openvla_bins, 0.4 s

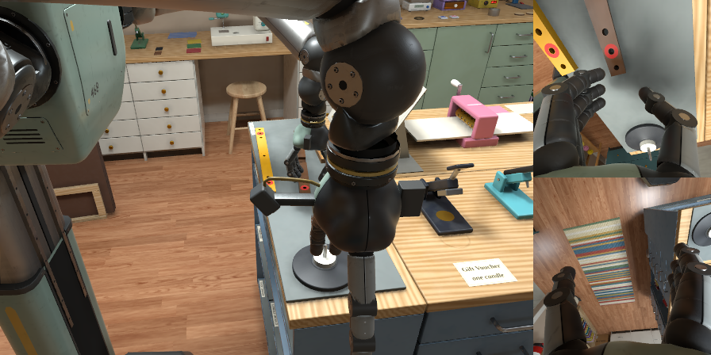R 84 118 441, 2 85 53, -2 -53 85, 126, tips 0 -75 145, 23 74 147, 0 74 147, -23 74 147. L 112 -8 1090, 1 84 55, 94 18 -29, 45, tips 0 32 145, 23 -31 147, 0 -31 147, -23 -31 147. Base. Camera 1544, -2 -84 -54

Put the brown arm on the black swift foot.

128 128 128 128 128 128 255 128 128 128 128 128 128 128 128 128 128 128 128 124 86 191 127 91 105 93 128 128 128 128 128 128 128 128 128 128 128 128 128 128 128
